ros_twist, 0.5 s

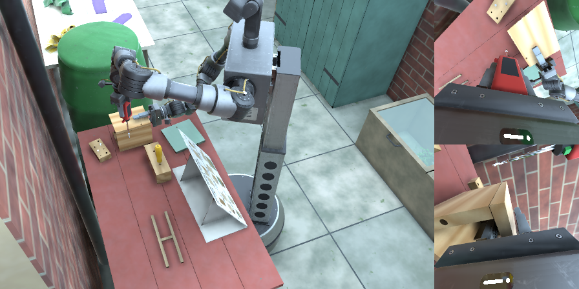R 552 39 130, 85 52 -1, 1 0 100, 34. L 554 146 300, 2 0 -100, -30 -95 -1, 42. Base. Camera 40 1386 1576, 6 -66 -75, -99 -13 4

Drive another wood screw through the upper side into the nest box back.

right_twist: {linear: {x: 0.000, y: 0.000, z: 0.000}, angular: {x: 0.00, y: 0.00, z: 0.00}}
right_gripper: {position: 0.034}
left_twist: {linear: {x: -0.057, y: -0.139, z: 0.073}, angular: {x: 0.00, y: 0.01, z: -0.40}}
left_gripper: {position: 0.032}
cmd_vel: {linear: {x: 0.000, y: 0.000}, angular: {z: 0.000}}
